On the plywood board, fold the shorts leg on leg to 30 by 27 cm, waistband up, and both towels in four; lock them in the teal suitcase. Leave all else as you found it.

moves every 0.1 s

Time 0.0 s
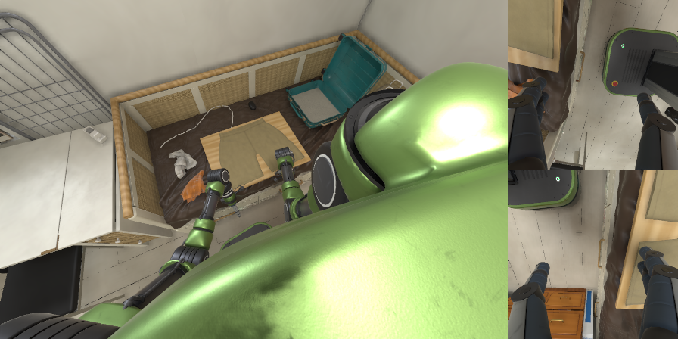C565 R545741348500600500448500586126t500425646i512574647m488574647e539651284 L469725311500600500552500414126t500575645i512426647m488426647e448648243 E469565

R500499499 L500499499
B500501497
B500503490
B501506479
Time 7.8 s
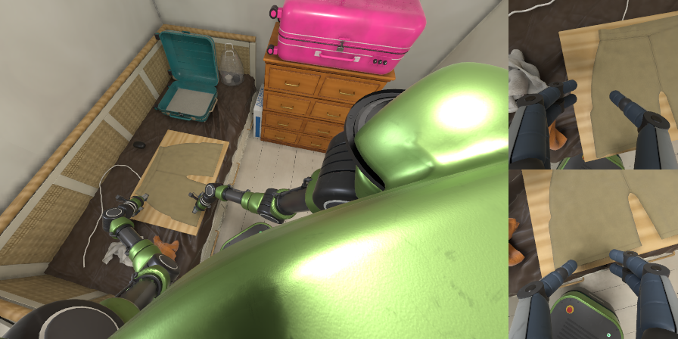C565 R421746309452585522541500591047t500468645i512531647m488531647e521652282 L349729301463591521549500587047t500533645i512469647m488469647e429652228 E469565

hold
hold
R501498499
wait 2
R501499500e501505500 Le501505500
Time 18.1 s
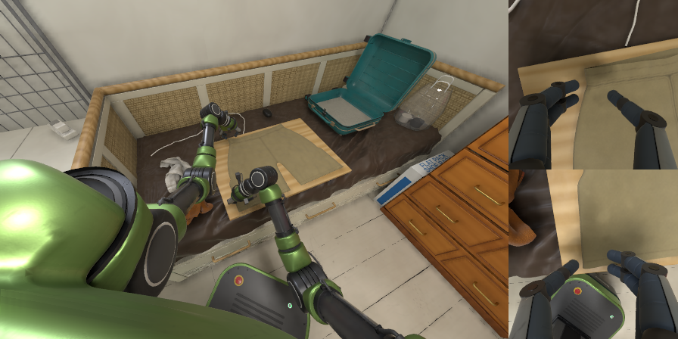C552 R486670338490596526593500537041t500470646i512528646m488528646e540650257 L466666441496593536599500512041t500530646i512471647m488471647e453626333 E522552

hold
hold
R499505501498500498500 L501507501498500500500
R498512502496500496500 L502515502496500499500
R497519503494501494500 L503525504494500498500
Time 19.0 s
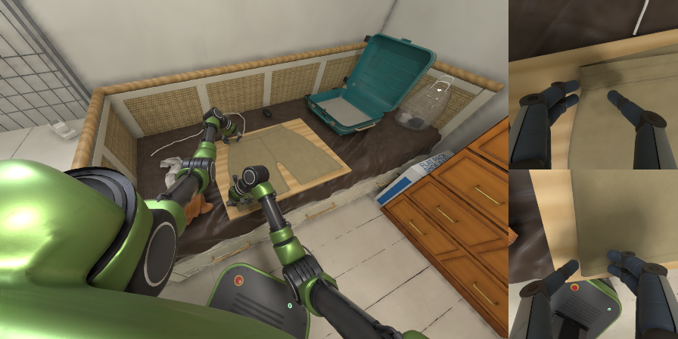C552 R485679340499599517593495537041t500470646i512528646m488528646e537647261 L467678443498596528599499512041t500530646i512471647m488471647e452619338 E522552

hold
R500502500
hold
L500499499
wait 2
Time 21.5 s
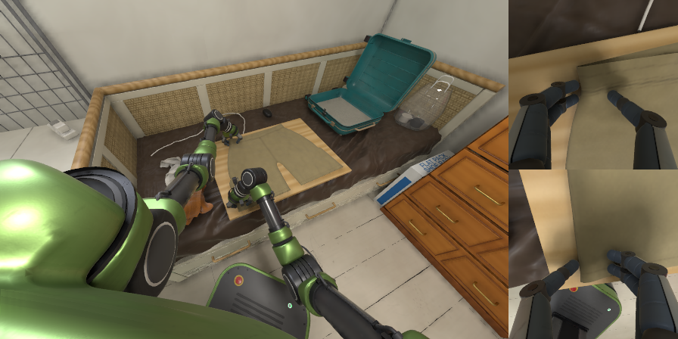C552 R485684340501599515593493536041t500470646i512528646m488528646e536647262 L467682443498597526599498512041t500530646i512471647m488471647e452616341 E522552

R500503499 L501501498
R500504499 L500501499
L500501499
R501503500 L500501499
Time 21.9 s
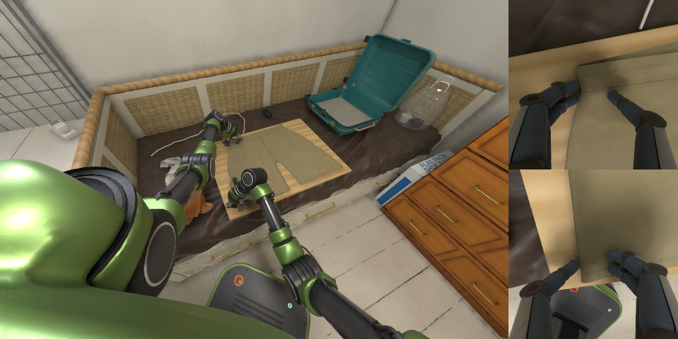C552 R484684340501599515593494536040t500471645i512528646m488528646e536647262 L467683443498597526599498512041t500530646i512471647m488471647e452616341 E522552

L500501499
L500501499
hold
R501503499 L500501499
hold
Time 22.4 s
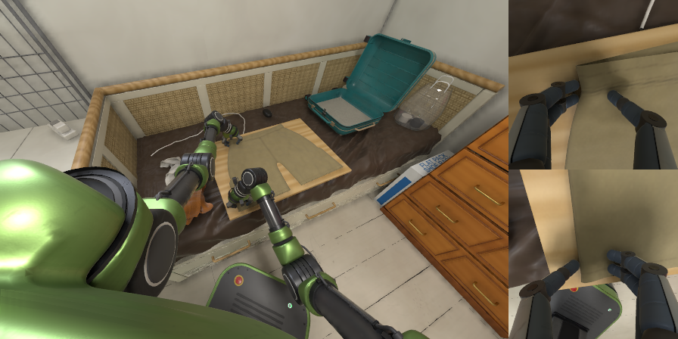C552 R484684340500599515593494537040t500471645i512528646m488528646e536647262 L467683443498597526599498512041t500530646i512471647m488472647e452616341 E522552

Rt500499501m500500501 L501501499
Rt500498501 L501502499
hold
hold
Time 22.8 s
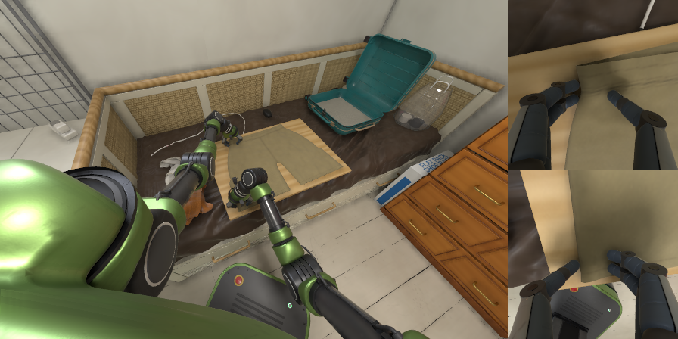C552 R485683340500599515593494537040t500471645i512528646m488528647e536646262 L467682443498597526599499512041t500530646i512471647m488471647e452614341 E522552

hold
R501504500m500501500 L500503499
hold
hold
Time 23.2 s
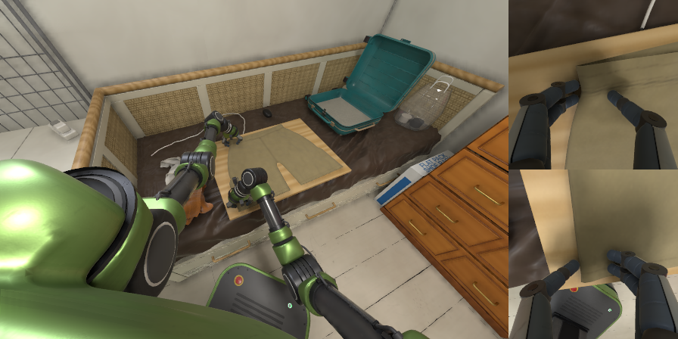C552 R484682339500599515593494537040t500471645i512528646m488528647e537645262 L466682442498597526599499513041t500530646i512471647m488472646e452613340 E522552

R501503500
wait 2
Rt500504500i500496500m500495499 Lt500494500i500506500m500504501
Rt500505500m500494500 L501502498
Ri500496500 Lt500494500i500506500
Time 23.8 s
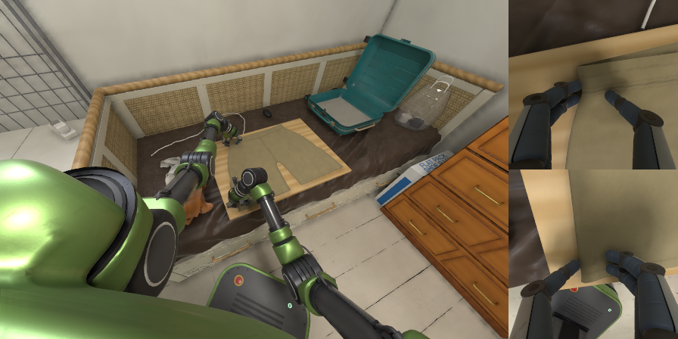C552 R484682339500599515593494537035t500473645i512525646m488525647e537645262 L466682442498597526599499513033t500525646i512476647m488473647e452613340 E522552

R501503499t500505500i500496500m500495500 Lt500494500i500506500m500505500
Rt500505500i500496500m500494500 Lt500494500i500506500m500506500
Rt500505500i500496500 Lt500494500i500506500
Rt500505500i500496500m500494500 Lt500494500i500506500
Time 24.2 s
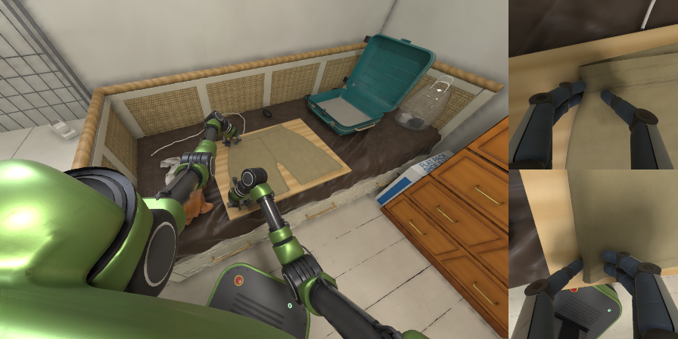C552 R485683340501599515593494536027t500477645i512521646m488522647e536646262 L467682443498597526599499512023t500519646i512482647m488475647e452614341 E522552

Rt500505500i500496500m500494499 Lt500494500i500506500m500506500
Rt500505500i500496500m500494499 Lt500494500i500506500
Rt500505500i500496500m500499499 Lt500493499i500506499
Rt500505500i500496501 Lt500493499i500507499m500506499
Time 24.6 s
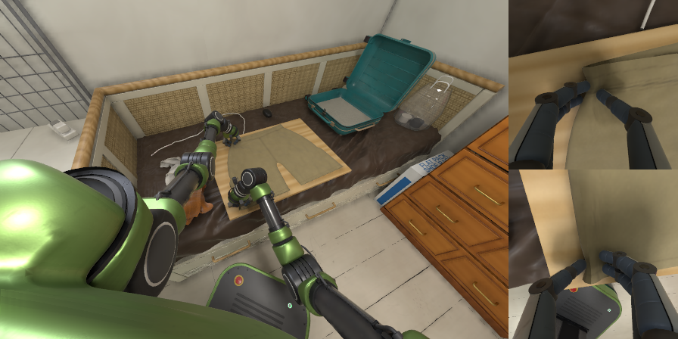C552 R485683340501599515593493536020t500481646i512517646m488520647e536646262 L467682443498597526599499512014t500513646i512487647m488477647e452614341 E522552

Rt500505500i500496501 Lt500494500i500506500m500506500
R501503499t500505500i500495500 Lt500494500i500506500
Rt500505500i500494500m500500501 Lt500494499i500506499m500505500
Rt500505500i500494499 L501503498t500492499i500507499m500505500
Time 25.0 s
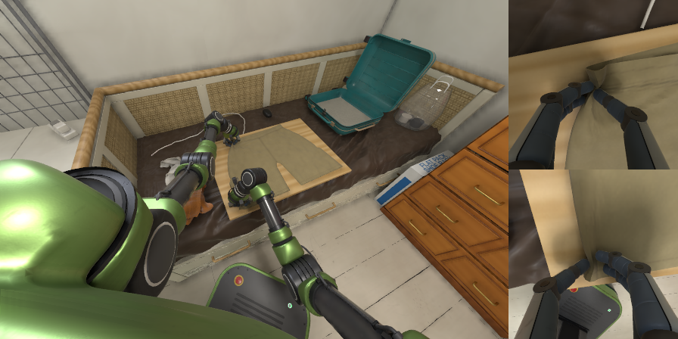C552 R485683340501599515593493536013t500486646i512512647m488521647e536646262 L467682443498597526599499512005t500509647i512492647m488481647e452614341 E522552

Rt500505500i500494500 Lt500492499i500507499m500505500
R501504499t500505500i500494500 Lt500498499i500507499m500505500
R501503499t500505500i500495500 Li500503498m500506500
Rt500506500i500494500m500501500 L501502499i500503498
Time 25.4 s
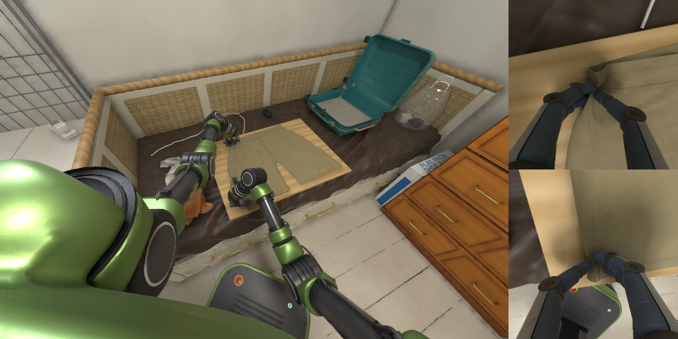C552 R484682339501599516593493537005t500492646i512507648m488521647e537645262 L466682442498597526599499513003t500509647i512494648m488484647e452613340 E522552

Rt500506500i500493499 Lm500506499
Rt500506500 Lm500506500
Rt500511494i500488494m500490497 Lm500506500
Rt500522487i500479489m500481494 L501502498
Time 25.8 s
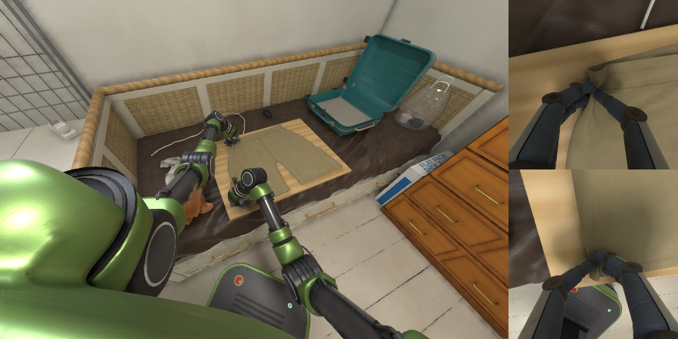C552 R484682339501599515593493537000t500495646i512507649m488518646e537645262 L466681442498597526599499513002t500509647i512493648m488487647e452613340 E522552

Rt500529480i500472484m500475491 L501503498m500507500
Rm500481492 Lm500507499
L501503498m500508499
L501503498m500508499
R500503498 Lm500508499
Lm500509499
R500504498 L501503498m500509498
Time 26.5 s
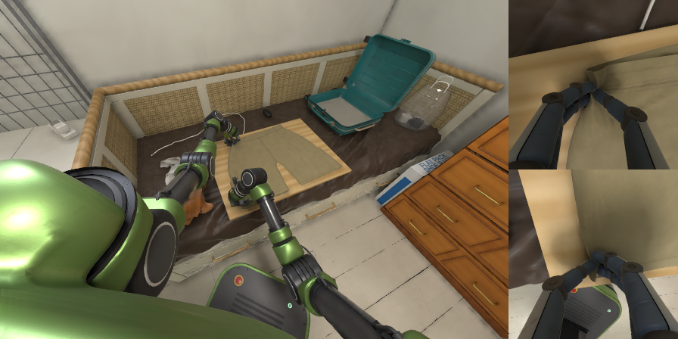C552 R484682340501599516593493537000t500497644i512506648m488512644e537645261 L466681442498597526599499513000t500509647i512494647m488489649e452613340 E522552

L501503498m500510498
L501502498t500493497i500506498m500507497
R500503498 Lt500482491i500514493m500514493
Lt500473483i500522488m500521488
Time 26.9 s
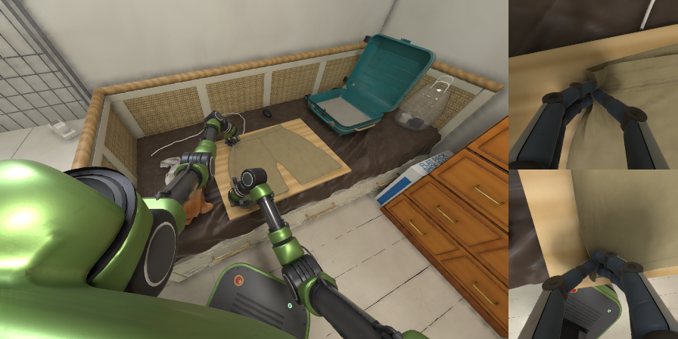C552 R485684341501599516593493536000t500497644i512506648m488512644e536647262 L467683443498597526599499512000t500508646i512494647m488494647e452616342 E522552

Lt500470480i500524486m500524486
L501502499t500471481m500523487
Lt500472482i500523487
hold
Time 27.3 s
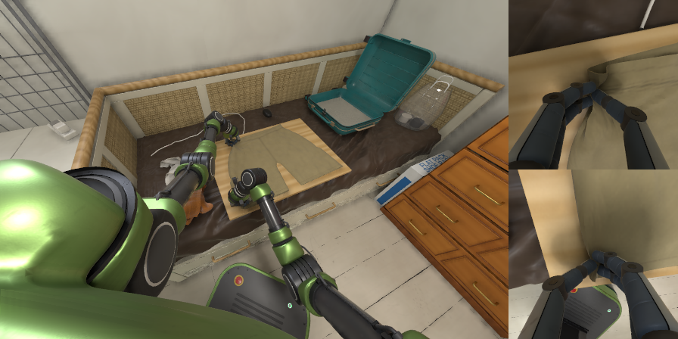C552 R484684341501599516593493536000t500497644i512506648m488512644e536647262 L467684443498597526599499512000t500506645i512495646m488495646e452615341 E522552

hold
hold
L500502499
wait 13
R501500499 L501499499
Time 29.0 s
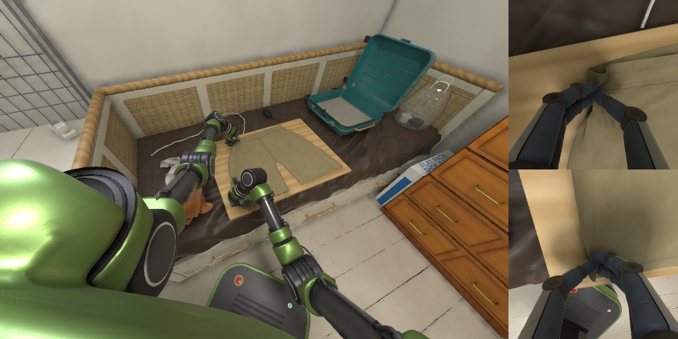C552 R485685339501599516593493535000t500497644i512506648m488512644e536648260 L469685442499597526599498511000t500506645i512495646m488495646e452616341 E522552

R502496499500500501500 L502495499501500500500
R503490499501500502500 L502491499502500500500
R504485499502501502500 L503486499
R505482499503501502500t500521487i500476488m500489496 L503483500502500500500t500477486i500519490m500518490
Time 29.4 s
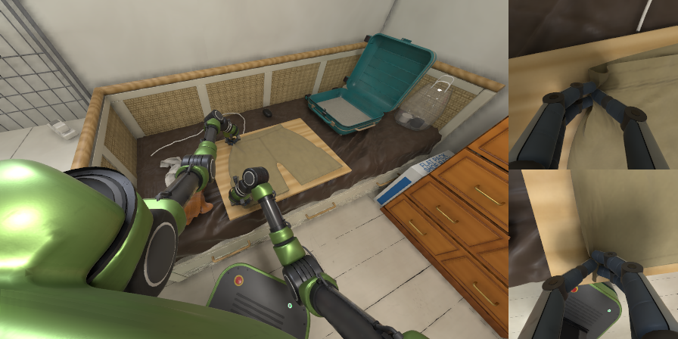C552 R485681340500599517593494536000t500497644i512506648m488511644e537647261 L468681443499596527599498512000t500506645i512495646m488495646e453617340 E522552

R505482500503501502500t500516491i500481491m500494498 L503484500502500500500t500482491i500514494m500514494
R504483500503501502500t500512494i500484493m500497499 L503485500502500500500t500486493i500511495m500511495
R503485500503501502500 L502487500
R502490500 Lt500486493
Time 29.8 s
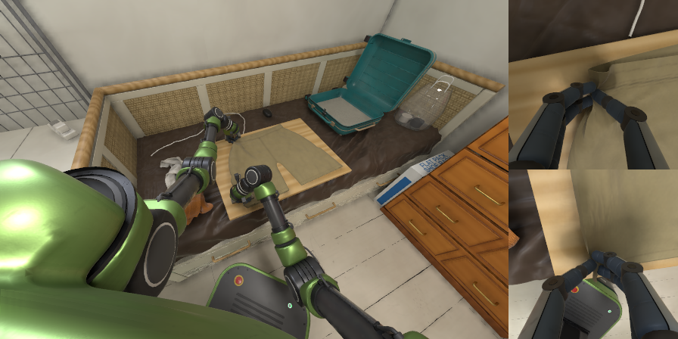C552 R486676341498598520594495535000t500497645i512506648m488512645e538648261 L469677444499596529599498512000t500506645i512495647m488495647e453619339 E522552

R502494500501500501500 L501494500501500501500
hold
hold
R500499499
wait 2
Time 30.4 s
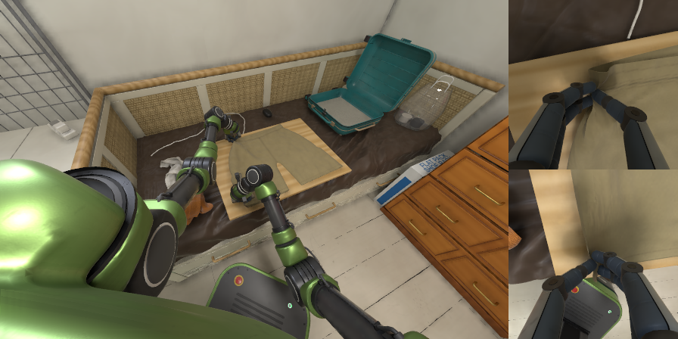C552 R487675341497598520594495535000t500497645i512506648m488512645e538648261 L469676444498596529599499512000t500506645i512495647m488495647e453619339 E522552

R504492501502501501500 L502495500501500500500
R508484503503501501500 L504491500502499500500
R512476504505502502500 L506487501503499500500
R515472505505502502500 L507484502503499500500
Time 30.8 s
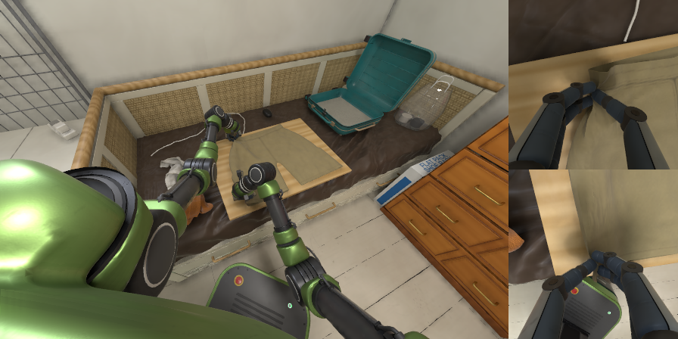C552 R489671342496597524594496533000t500497645i512506648m488512645e538648261 L470674444498595531599498512000t500506645i512495647m488495647e454620338 E522552

R517470506506502503500 L508483503503499501500
R518468507506502503500 L509482503503498501500
R520466509507503504500 L510481504504498501500
R522465509508503504500 L511481504504498501500
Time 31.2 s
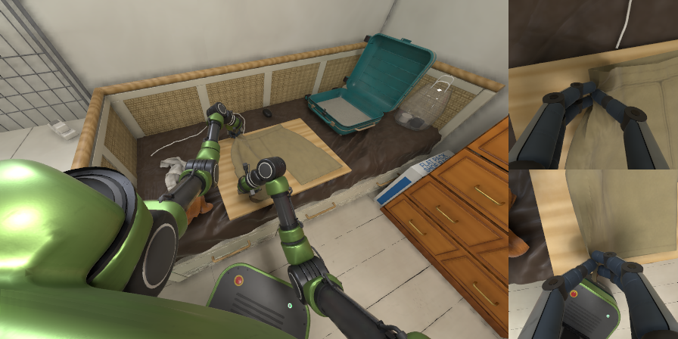C552 R495660345493595531595497531000t500497645i512506648m488512645e540648261 L473669446496594534599499514000t500506645i512495647m488495647e455621338 E522552

R525464510508504504500 L512480505505498501500
R527464511509504504500 L513480505505498501500
R529464512509504504500 L514480505505498501500
R530465513509503504500 L514481505505498502500
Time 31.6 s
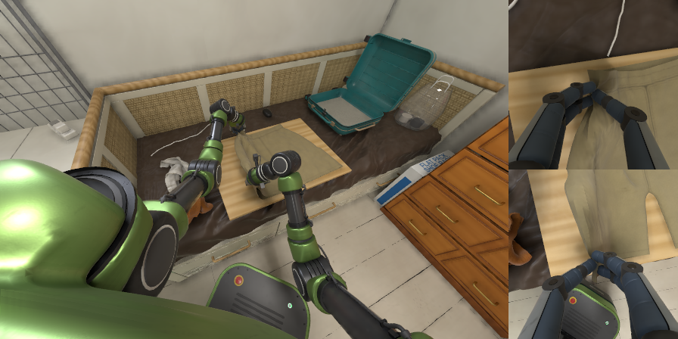C552 R503649349490591540596499526000t500497645i512506648m488512645e543648263 L477663448494592539599499516000t500506645i512495647m488495647e457621337 E522552

R532467514509504503500 L515482506505498501500
R533468515509504502500 L516483506506499501500
R535470515509505501500 L517484506506499500500
R536470516510506501500 L517485506506499500500
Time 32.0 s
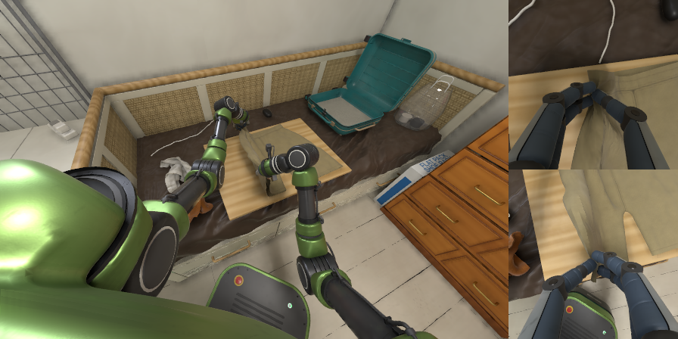C552 R514639354490587549598499522000t500497645i512506648m488512645e547647266 L482658450493589544598499518000t500506645i512495647m488495647e460621337 E522552

R537472516510506501500 L517486506507499499500
R537473516510506500500 L518486507507499499500
R538475517509506500500 L518487507507500499500
R538476517509506500500 L518488507506500499500
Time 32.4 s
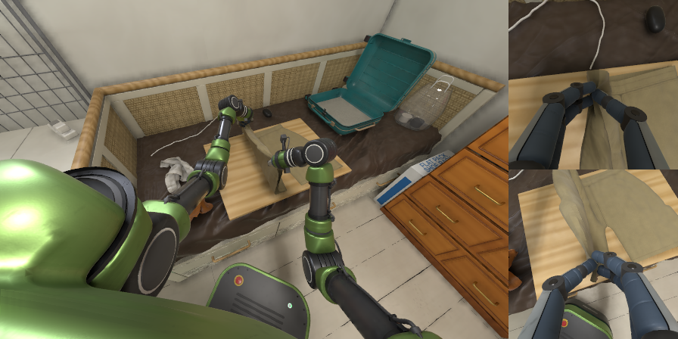C552 R525631360493581558599497515000t500497645i512506648m488512645e551646268 L487654453494586550598497518000t500506645i512495647m488495647e463621337 E522552

R538478517508505500500 L517489507506500499500
R537480516508505500500 L517490506506499499500
R536482516508505500500 L517491506506499499500
R535484515507505500500 L516492506505499500500
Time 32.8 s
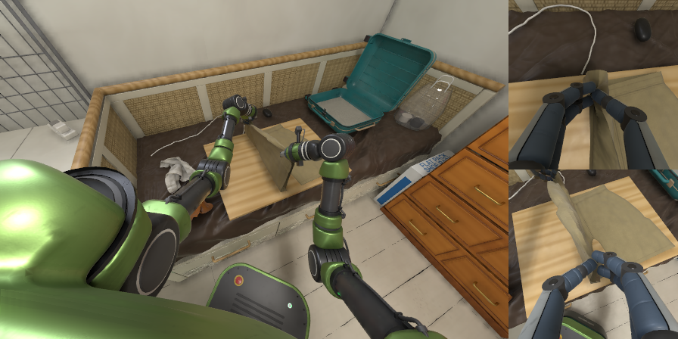C552 R537624366497576565600496509000t500497645i512506648m488512645e556644271 L493651455494583555598494519000t500506645i512495647m488495647e465621337 E522552

R533486514507505500500 L516493505505500500500
R531487513507504500500 L515493505505500500500
R529489512506504500500 L513495504
R526491510505503500500 L511495504504499499500
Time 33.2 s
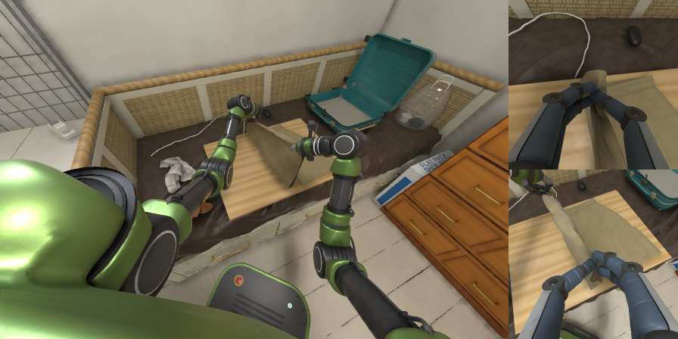C552 R547620371500571570600496504000t500497645i512506648m488512645e559643273 L497649457494580559598494519000t500506645i512495647m488495647e467620337 E522552

R518494507 L508497503
R510497503502501500500t500515492i500482492m500494498
R504498500t500518490i500480490m500492497
Rt500521488i500478489m500489496 Lt500484492i500513494m500512494
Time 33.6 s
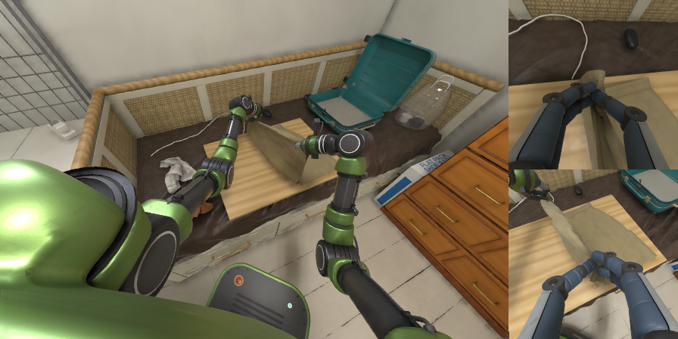C552 R551620372500570572600496503000t500497645i512506648m488511644e561642273 L499649458494579560598492519000t500506645i512495647m488495647e468620337 E522552

Rt500523486i500475487m500487495 Lt500482490i500515493m500514493
Rt500525483i500473485m500486493 Lt500479489i500517492m500516492
Rt500527482i500472484m500485493 Lt500477486i500519490m500518490
Lt500474484i500521489m500520489
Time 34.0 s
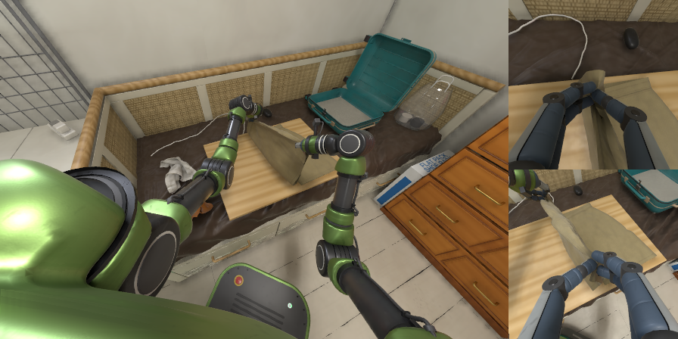C552 R551620372501569572600496503000t500497645i512506648m488511644e561642273 L499649458494579561598492519000t500506645i512495647m488495646e468620337 E522552

Lt500472482i500523487m500522487
hold
hold
Lm500522488
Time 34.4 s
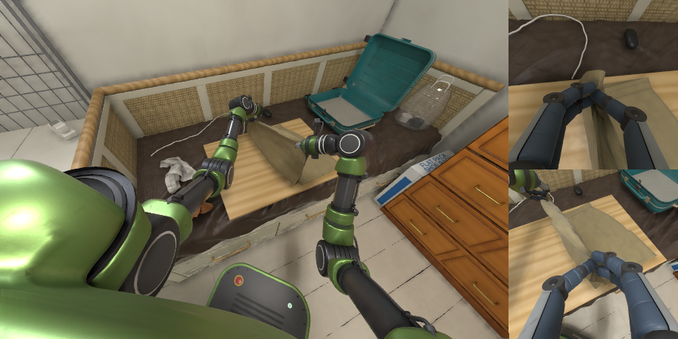C552 R551620372501569572600496503000t500497645i512506648m488511644e561642273 L499649458494579561598492519000t500506645i512495647m488495646e468620337 E522552

hold
hold
hold
hold
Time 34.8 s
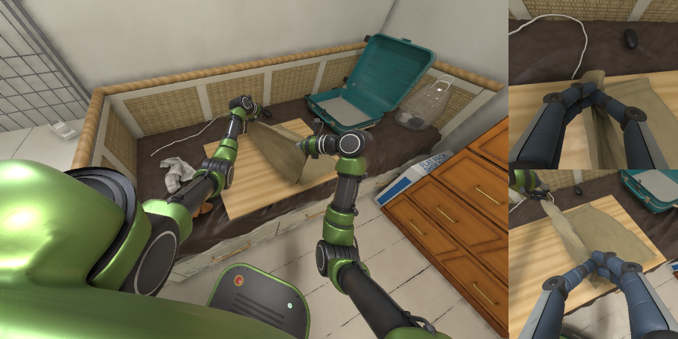C552 R551620372501569572600496503000t500497645i512506648m488511644e561642273 L499649458494579561598492519000t500506645i512495647m488495646e468620337 E522552

hold
hold
hold
R499499498 L499498499
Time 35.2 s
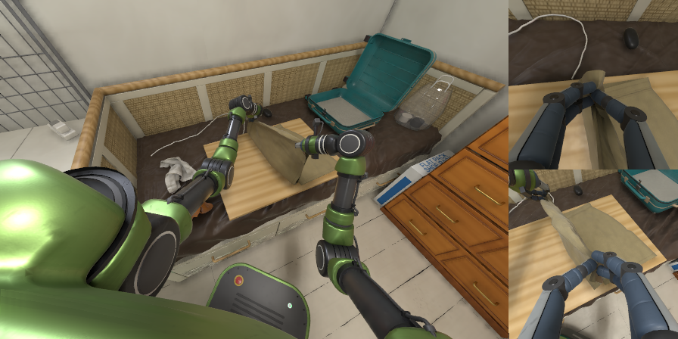C552 R551620372501569572600496503000t500497645i512506648m488511644e561642273 L499649458494579561598492519000t500506645i512495647m488495646e468620337 E522552

L499498498 B501499500
R498499497 L498499498 B502498500
R498499497 L498499498 B502497500
R497499497t500523485i500475486m500488494 L497499498t500473483 B503497501
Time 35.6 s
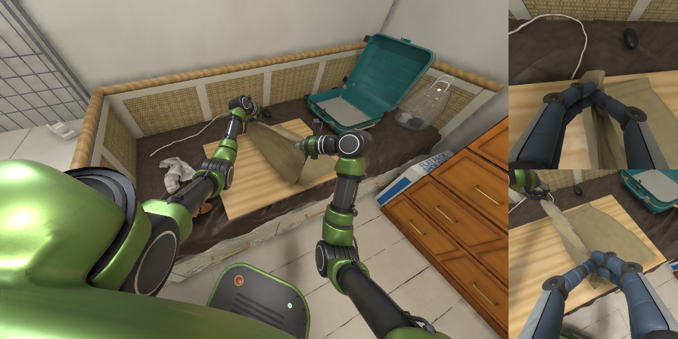C552 R550620372501570572600496503000t500497645i512506648m488511644e561642273 L498649457494579560598492519000t500506645i512496647m488495646e468620336 E522552

R496499496t500521487i500477488m500490495 L496498497t500478487i500518490m500517491 B503497501
R495499496t500524485i500475486m500487494 L495498497t500476486i500519490m500519490 B504497501
R495499496t500521487i500477488m500490495 L494500496t500474484i500521488m500521489 B504496500
R494498495t500516492i500482492m500494498 L494499496t500472482i500523487m500522488 B504495500
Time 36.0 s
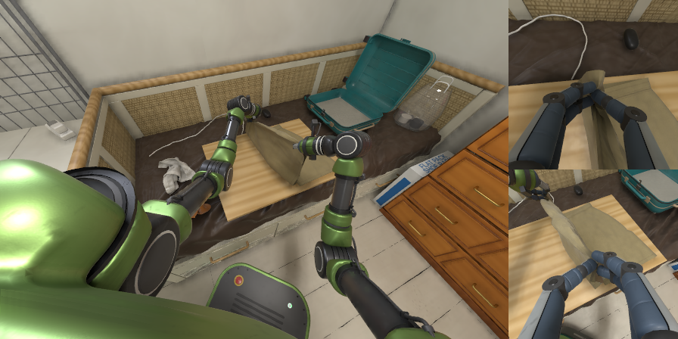C552 R546624375501570572600496503000t500497645i512506648m488511644e558647276 L495653461495579561598492519000t500506645i512495647m488495646e465625340 E522552

R493498495t500513494i500484493m500497499 L493499496500501500500 B505494501
R492498494 L492498496 B505494501
R491499495m500496498 L491499496 B506494501
R491499494500501500500t500513493 L491500495 B506494501
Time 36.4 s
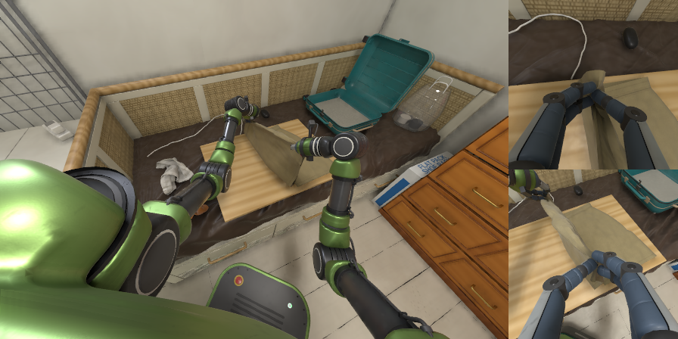C553 R544618372499569572600496505000t500497645i512506649m488512645e559642274 L491648456494580560598492520000t500506645i512496647m488495646e465621335 E522552

R490499494t500515492i500482492m500494498 L491498494 B507493501
R490499493t500513493i500483492m500495498 L490499494 B507492501
R489499493 L490498494 B508492501
R489499492 L489499494 B508492502
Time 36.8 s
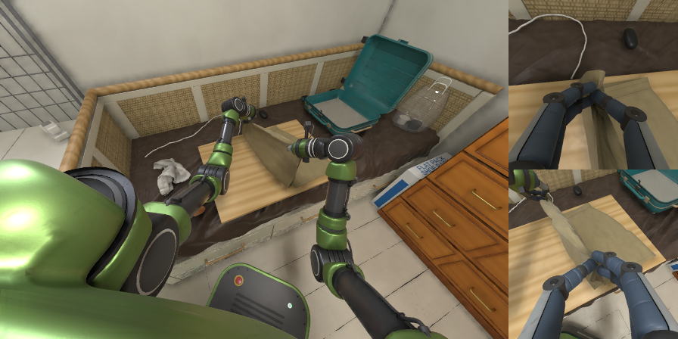C552 R542619367502569572600496502000t500497645i512506649m488512645e556644270 L491648454495579561598492518000t500506645i512496647m488495646e463624333 E522552

R487499493 L488499494 B508491501
R487499492 L487499494 B509491501
R487498492 L488498493 B509490501
R486499492 L487499493500501501500 B509490502
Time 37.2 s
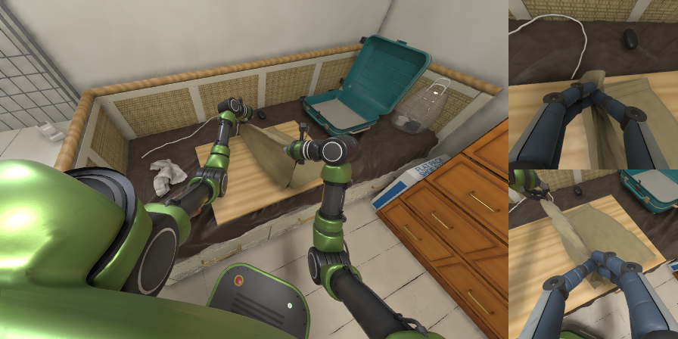C552 R539620369500570572600496504000t500497645i512506649m488512645e558645273 L487649454494579560598492520000t500506645i512496647m488495646e464627333 E522552

R486499492 L487500493 B510490502
R485499490501501500500 L486498492 B510490502
R484499491 L485499493 B510489502
R484499490 L485499492 B511488502
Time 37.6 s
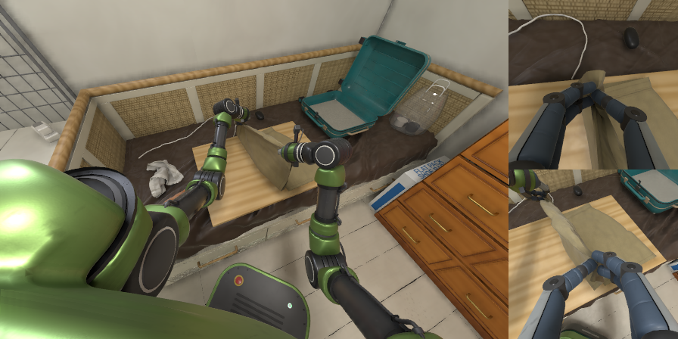C551 R532613368501569572600496502000t500497645i512506649m488512645e553640272 L481643454494580560598493518000t500506645i512496647m488495646e459623334 E522552

R483498490 L485497492 B511488501
R484500491 L485499492 B511488501
R483499491 L483499492501501500500 B511488502
R482498490500501500500 L482499491 B512488502
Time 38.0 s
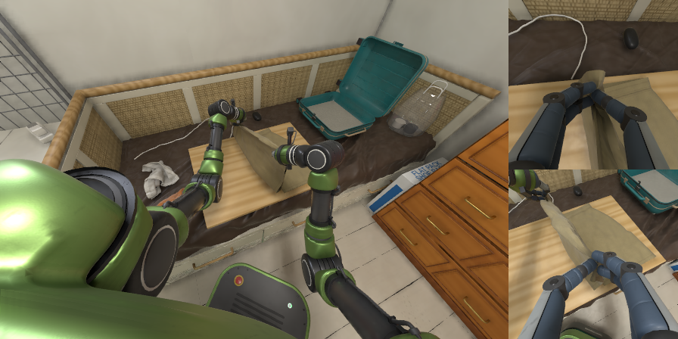C552 R526618365502569572600496502000t500497645i512506649m488512645e549645270 L475647451495579560598493518000t500506645i512496647m488495646e456629332 E522552

R482499490 L483499492 B512488502
R482499490 L483499492 B512488502
R482499490 L483498492 B512487502
R482499489 L483499491 B512487502
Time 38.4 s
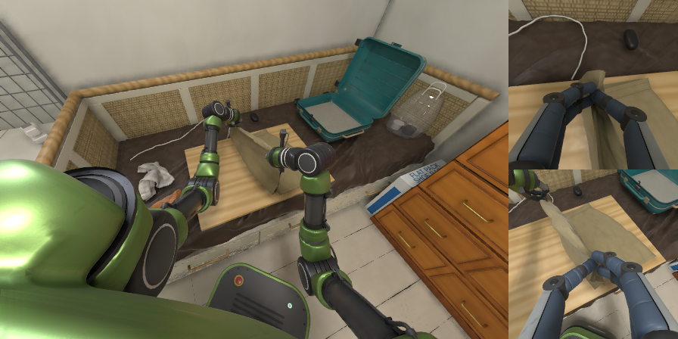C552 R521616358503569572600496501000t500497645i512506649m488512645e547643265 L471645445496579561598492517000t500506645i512496647m488495646e454629326 E522552

R481499489t500516491i500481491m500492497 L483499491500501500500 B513487502
R481499489t500514493i500483492m500495498 L482499491 B513487502
R480499490500501500500t500513493 L482499492 B513486502
R481499490 L482499491 B512486502
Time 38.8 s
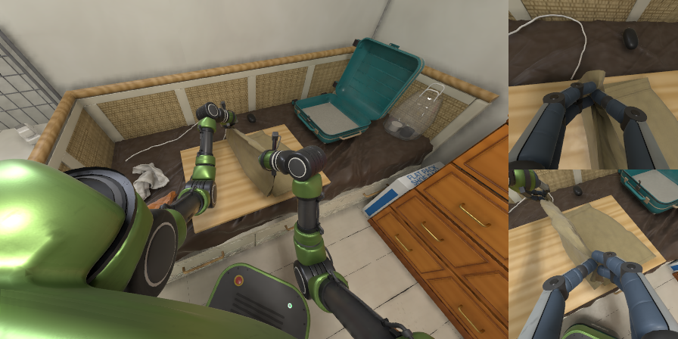C553 R516620356502569572600496501000t500497645i512506649m488512645e546648264 L466650443496579561598492516000t500506645i512496647m488495646e453636324 E522552

R481498489t500516491i500481491m500493497 L482498491 B512487502
R481499489t500518490i500479490m500491497 L482499491 B512487502
R480499489t500513493i500483492m500495498 L481499491500501500500 B513487502
R480499490 L481499491 B513486502
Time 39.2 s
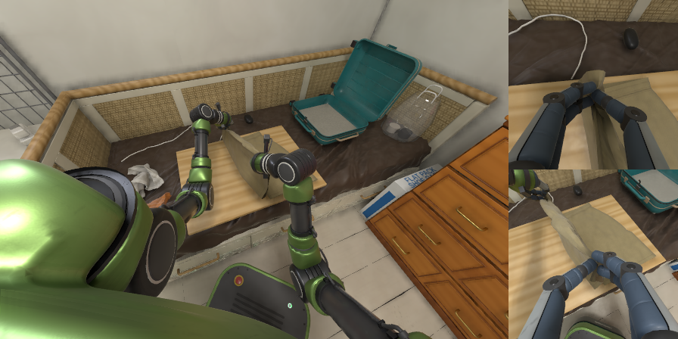C552 R510621352502569572600496501000t500497645i512506649m488512645e544649262 L460650439496579561598492517000t500506645i512496647m488495646e451637321 E522552

R481498490t500515492i500482492m500494498 L482498491 B513487502
R481499490t500518490i500479490m500491497 L482499491 B513487502
R481499489500501500500t500519489i500478489m500490496 L482498491 B513487502
R480499490t500514493i500483492m500495498 L482500492 B512487502
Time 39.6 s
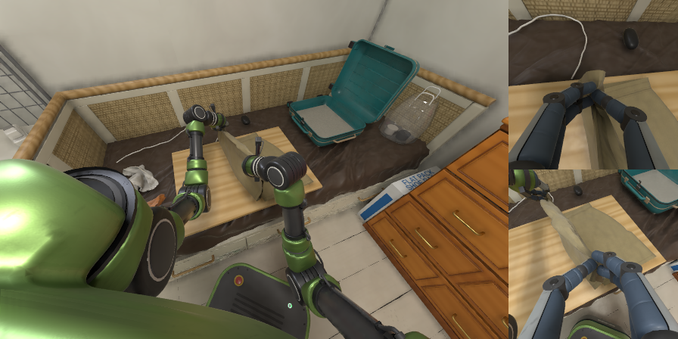C552 R501617349503569572600496500000t500497645i512506649m488511645e537645260 L452646437497579561599492515000t500506645i512496647m488495646e446635320 E522552

R481499490t500513493 L483498492 B512487502
R481498490 L482498492 B512487502
R482499490 L483498492500501500500 B512487502
R482499490501501501500 L483499492 B512487502
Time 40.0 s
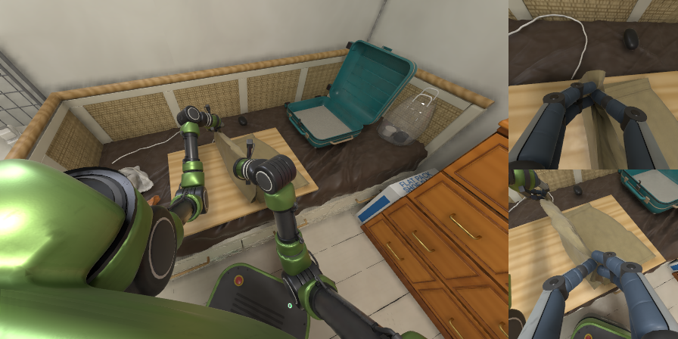C553 R492619352505570572600495498000t500497645i512506649m488512645e530647264 L445648440498579561599492514000t500506645i512496647m488495646e440638325 E522552

R482499490 L483499492 B512488502
R482499491 L484499492 B511488502
R483499491 L484499492 B511489501
R483499491500500500500t500514493 L484499492 B511488501
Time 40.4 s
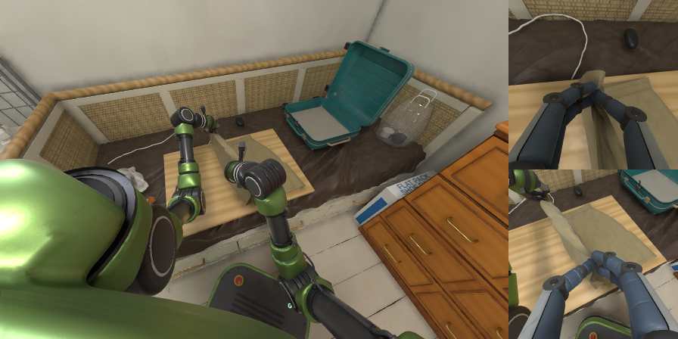C552 R491617344505569572600496497000t500497645i512506649m488512645e533646257 L445646433498579561599492513000t500506645i512496647m488495646e443637318 E522552

R484499491t500516491i500481491m500493497 L485499493t500475485i500521489m500520490 B511489502
R484499492t500514493i500483492m500495498 L485499494500501501500t500478487i500518490m500517491 B510489502
R484498492 L485498493t500483492i500513494m500513494 B510490502
R484499492 L485498493t500484492m500512494 B509490501
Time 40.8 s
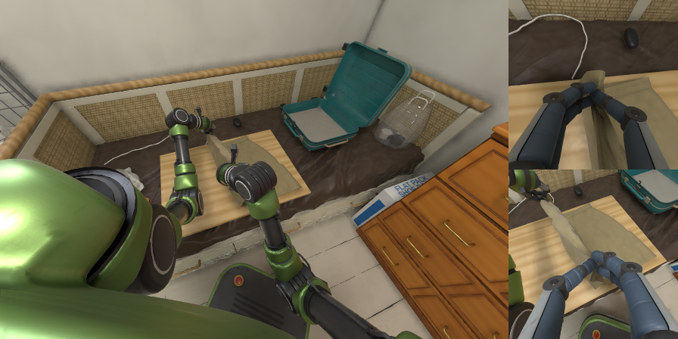C553 R486618343504569572600496498000t500497645i512506649m488512645e532646258 L439648432498580561599493513000t500506645i512495647m488495646e442638318 E522552

R485499492500501500500 L486498494t500481490i500515492m500514493 B509490502
R486499492 L487499494t500484492i500513494m500512494 B509490501
R487498492 L488499494t500486493i500511494m500511495 B509490501
R488499493 L488499494 B509491501
